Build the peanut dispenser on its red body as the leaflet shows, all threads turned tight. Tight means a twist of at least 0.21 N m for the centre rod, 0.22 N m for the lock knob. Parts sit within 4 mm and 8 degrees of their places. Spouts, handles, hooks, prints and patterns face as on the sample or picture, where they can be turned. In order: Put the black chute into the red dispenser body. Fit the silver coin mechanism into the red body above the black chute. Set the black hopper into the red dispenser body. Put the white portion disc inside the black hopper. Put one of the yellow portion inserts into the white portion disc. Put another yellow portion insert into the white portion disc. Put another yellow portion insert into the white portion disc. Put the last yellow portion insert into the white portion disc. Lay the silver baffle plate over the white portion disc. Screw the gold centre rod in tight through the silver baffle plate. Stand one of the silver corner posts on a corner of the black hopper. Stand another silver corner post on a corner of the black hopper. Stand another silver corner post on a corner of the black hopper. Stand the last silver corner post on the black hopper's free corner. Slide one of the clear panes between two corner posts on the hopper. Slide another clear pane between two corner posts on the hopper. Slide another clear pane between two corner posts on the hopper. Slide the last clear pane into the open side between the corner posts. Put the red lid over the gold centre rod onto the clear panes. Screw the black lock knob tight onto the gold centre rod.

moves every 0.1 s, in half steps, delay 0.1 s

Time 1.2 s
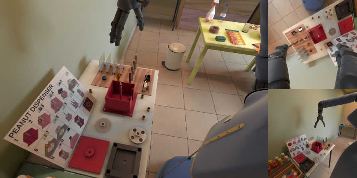C548 R500583407501600500438500421152t500408677i515590678m485590678e615493417

B490484560
B492487551
B494490539
B496493526
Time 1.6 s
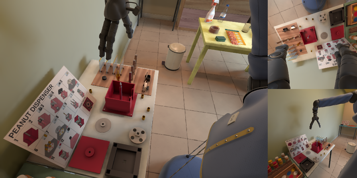C548 R492583387501600500451501413152t500408677i515590678m485590678e603493415

B498496513
hold
hold
hold
